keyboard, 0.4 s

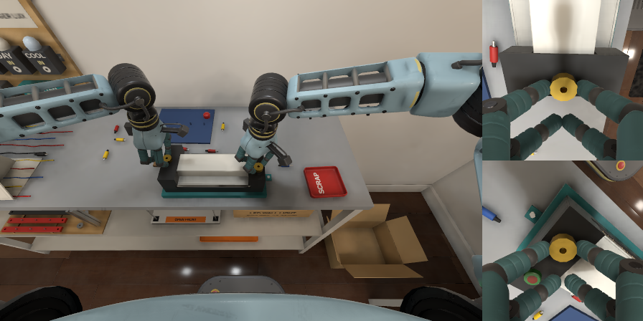R 36 447 307, -6 99 8, -77 0 -63, 21, tips 18 -18 131, 19 19 132, -19 9 128, -19 -9 128. L -225 447 321, -10 99 0, 0 0 -100, 21, tips 19 19 131, 19 -18 131, -19 -8 128, -19 7 128. Base. Head 0 55. Camera 1360, 0 82 57, 100 0 0

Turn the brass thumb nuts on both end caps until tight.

R> a5 r2 s10 q39 z8 thumb 0 -6 0 index 0 8 1 middle 0 3 0 ring 0 -3 0 L> d5 r1 s11 q39 z8 thumb 0 6 1 index 0 -9 1 middle 0 -5 1 ring 0 5 0
